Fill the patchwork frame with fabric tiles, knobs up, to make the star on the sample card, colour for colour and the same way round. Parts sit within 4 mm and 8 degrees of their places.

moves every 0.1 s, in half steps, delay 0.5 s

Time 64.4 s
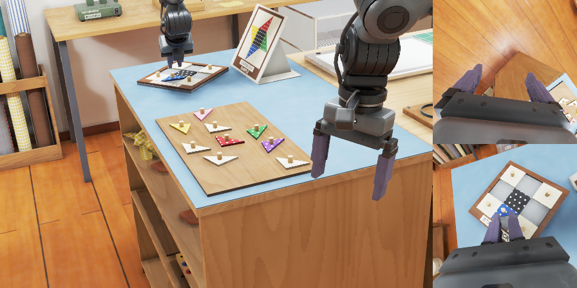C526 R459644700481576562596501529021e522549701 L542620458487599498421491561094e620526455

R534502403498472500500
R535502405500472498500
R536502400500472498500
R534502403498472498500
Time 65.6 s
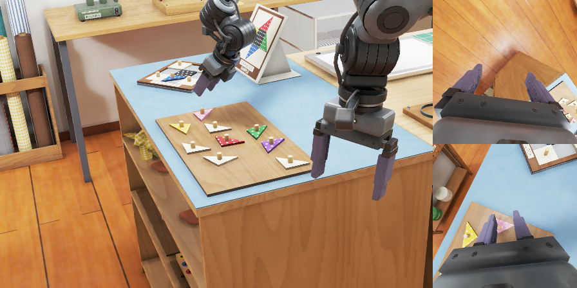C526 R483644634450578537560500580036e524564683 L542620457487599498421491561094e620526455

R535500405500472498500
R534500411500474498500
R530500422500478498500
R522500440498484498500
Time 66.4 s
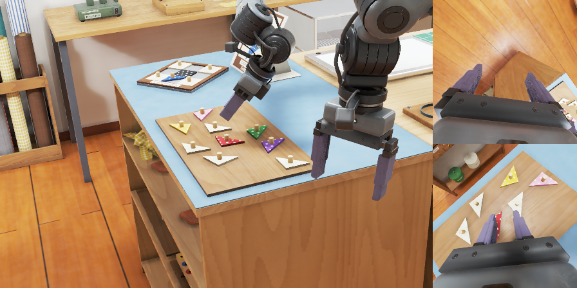C526 R497644592441580514522500598036e518566657 L542619457487599498421491561094e620526455

hold
R494512501
R486524503
R478530503
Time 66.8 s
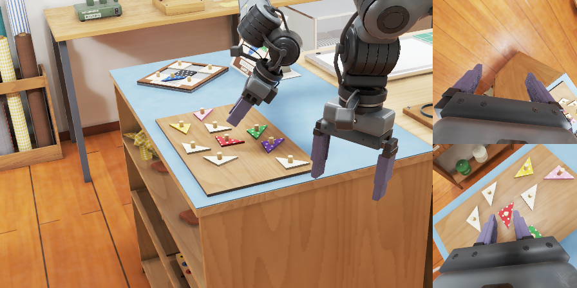C526 R499644586441580510517500599036e516565653 L542620457487599498421491561094e620526455

R477532505
R480530504
R484524503
R490516502
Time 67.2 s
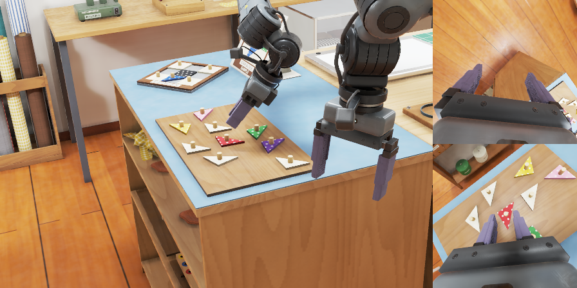C526 R498646587440580510517500599036e513563651 L542620457487599498421491561094e620526455

R492510502
hold
hold
hold
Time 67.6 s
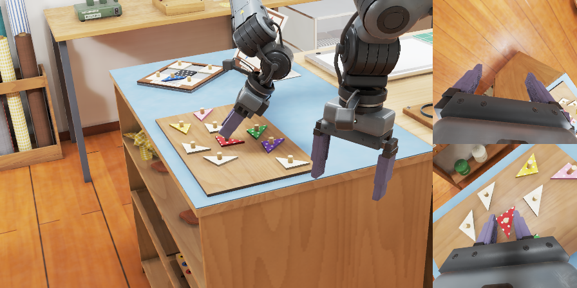C526 R493653588440580510517500599036e509558647 L542620458487599498421491561094e620526455

R500500500500500500464
hold
hold
hold
hold
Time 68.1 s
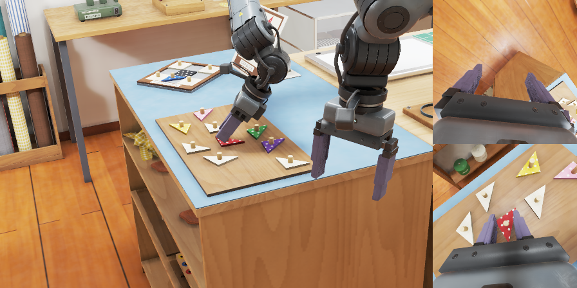C526 R492654588441580510517500599036e508558647 L542620458487599498421491561094e620526455

hold
hold
hold
R502488500
R501476504
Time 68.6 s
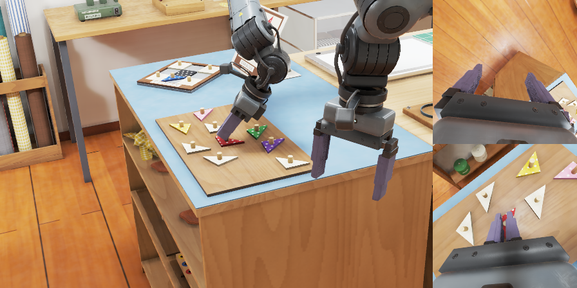C526 R492654588440580510517500599011e508558647 L542620458487599498421491561094e620526455

R495462526502496500500
R490452549502492500500
R485460575502490502500
R482476590502486502500
R482490598502484500500
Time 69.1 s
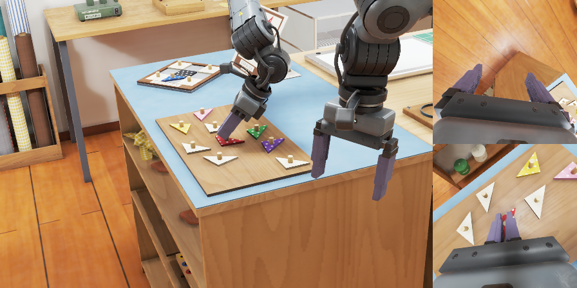C526 R493652588441580510517500599010e508558649 L542619457487599498421491561094e620526455

R482496600502486500500
R483498602504486499500
R484500599504486499500e465410518
R487502583502488500500e488442541
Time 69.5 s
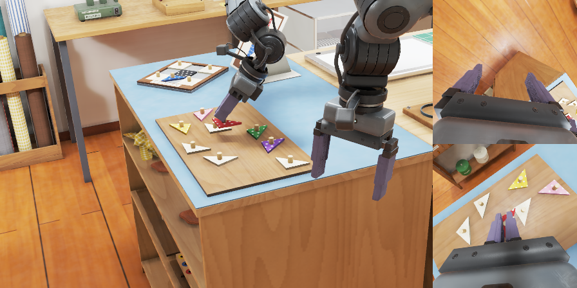C526 R490644600440579507510499600010e502549663 L542620458487599498421491561094e620526455

R492502567502490498500e518480586
R492500559502490500500e539502604
R488500568500488502500e549502604
R485500583500486502500e554494601
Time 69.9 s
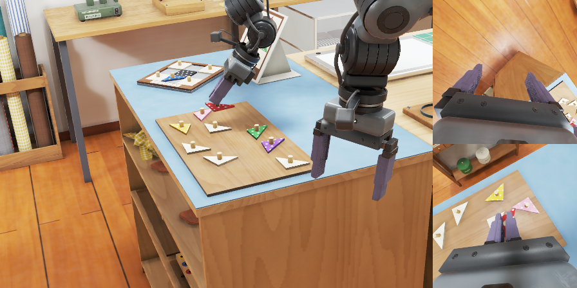C526 R487643622439579501498497600010e492527670 L542620457487599498421491561094e620526455

R482500596500484502500e557486594
R482500600502484500500e565480593
R482500600502484500500e574480589
R485502601502484500500e576482578
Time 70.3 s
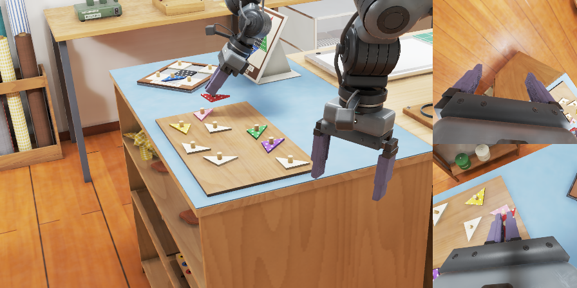C526 R485643638440580498490495599010e499525691 L542619458487599498421491561094e620526455

R485502601502484500500e571478567
R482500600502486500500e565480554
R482498600502486500500e558482543
R485500601502484500500e548482533
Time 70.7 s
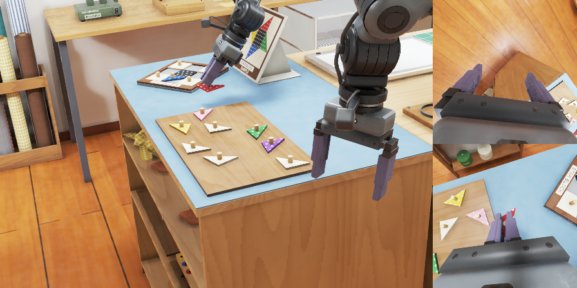C526 R481643659441580492479494598010e514522711 L542619458487599498421491561094e620526455

R483500602504484499500e536484523
R482500600504484499500
R484500599502486500500
R484502599502486500500
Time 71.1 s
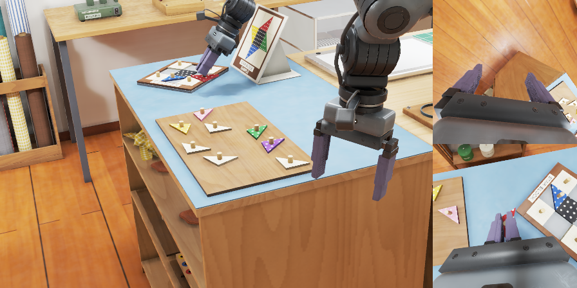C526 R477643681442580486468492594010e528517723 L542620458487599498421491561094e620526454

R485506595504486499500
R486510587504486499500
R488516568502490500500
R493522542502494500500
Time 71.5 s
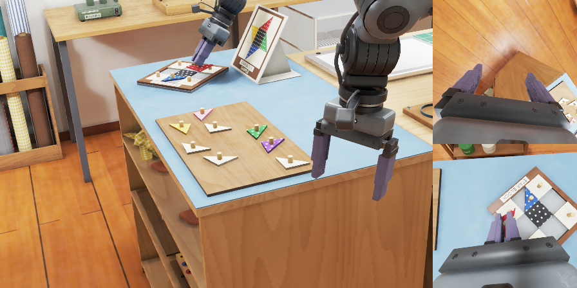C526 R474643704444581481456490589010e534514727 L542619458487599498421491561094e620526454

R496520521
hold
R500502502500500500500
hold
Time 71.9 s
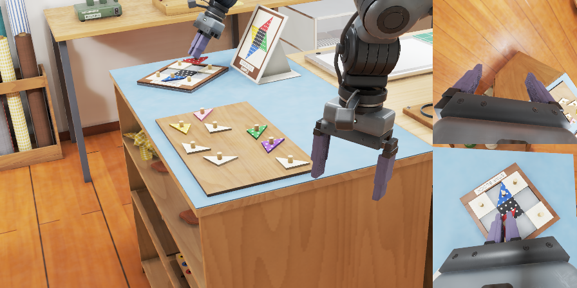C526 R471645724447582477447489584010e533518725 L542620458487599498421491561094e620526454

hold
R500508500
R498516500
R498518498
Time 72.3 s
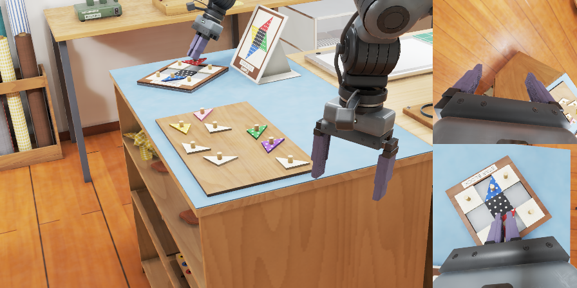C526 R470648728448582476445489583010e531522724 L542619457487599498421491561094e620526454

R500516498
R500512500
R500510500
R500508498
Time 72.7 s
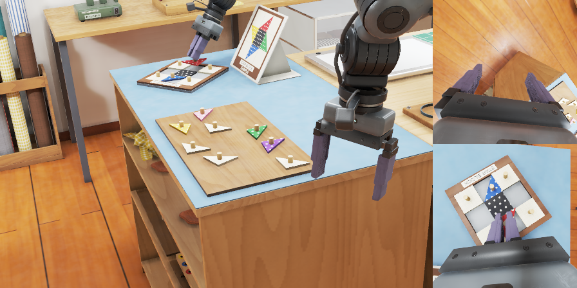C526 R470649728448582476445489583010e531524723 L542620458487599498421491561094e620526454

R502506498
R500506500492500500500
R498506502485500497500
R500506502485498497500
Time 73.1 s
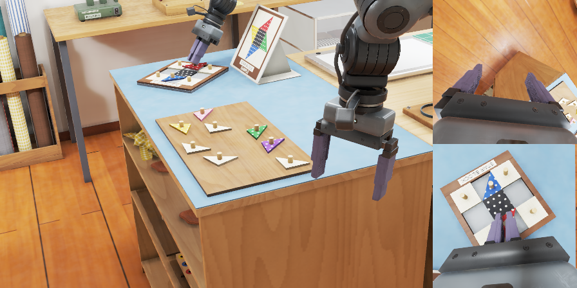C526 R470652728448582476445489583010e530527721 L542620458487599498421491561094e620526454

R500506502489500496500
R500506500493500497500
hold
hold
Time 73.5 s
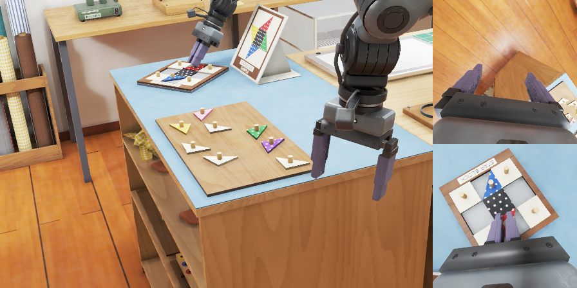C526 R470654728448581473445493583010e530531720 L542620458487599498421491561094e620526454

hold
R502504500500500500510
R502504500500500500508
hold
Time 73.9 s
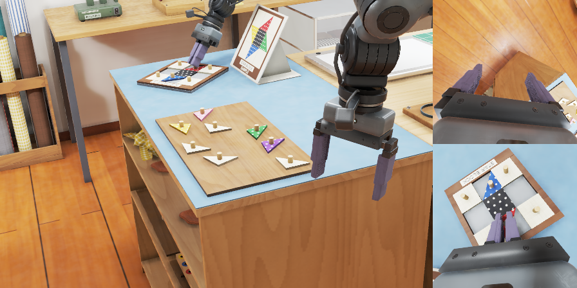C526 R470654729450580466444500583010e531535718 L542620458487599498421491561094e620526454

hold
hold
hold
hold
hold
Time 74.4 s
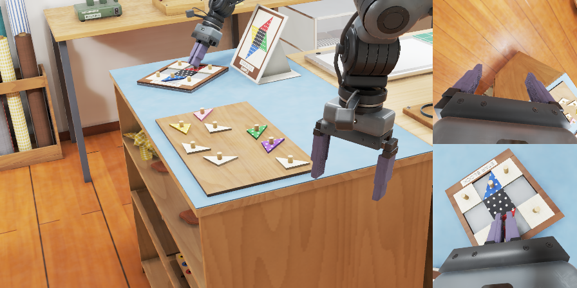C526 R470655728450580466444500583020e531536718 L542620458487599498421491561094e620526455

R498484500
R499468496
R500454482500504500500
R505450456500508500518
R509464428500512500500
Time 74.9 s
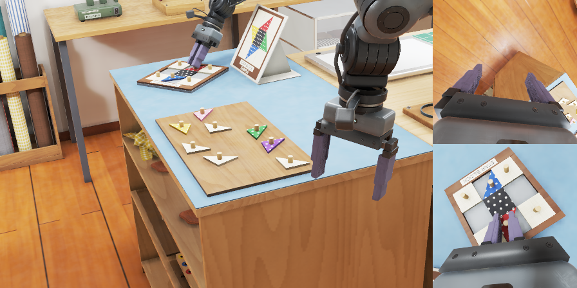C526 R470655728450580466444500583018e531536718 L542619458487599498421491561094e620526454

R511484408500516500500
R511494397500518500500
R511498397500518498500
R511500399500518500500
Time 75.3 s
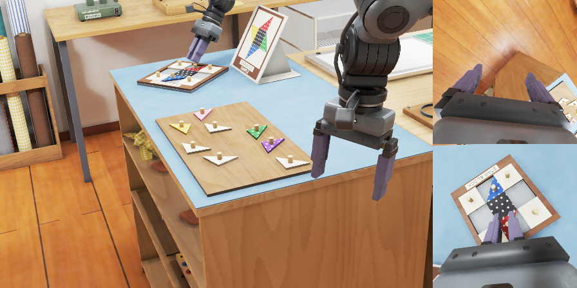C526 R470647725449580468446500584018e532521724 L542620458487599498421491561094e620526454

R513500399500518500500e481510488
R516500401498518500500
R516500403498516500500
R524502403500518498500
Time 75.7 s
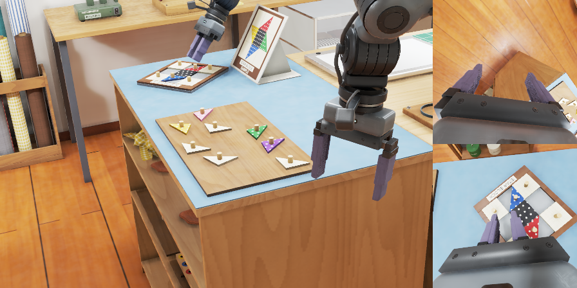C526 R472643705445580475457499590036e533516726 L542620457487599498421491561094e620526454

R526500400500518500500
R529502404500518500500
R533502407500518500500
R535500407500518500500e468548456
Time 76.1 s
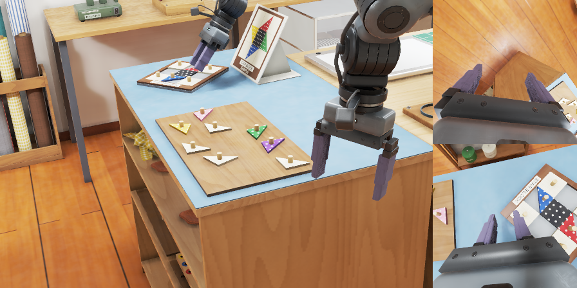C526 R475643683442580482470500595036e529519723 L542619457487599498421491561094e620526455

R540500408500518500500e468552447
R540500410500518500500e473556442
R546502410500518500500
R549502412500518500500
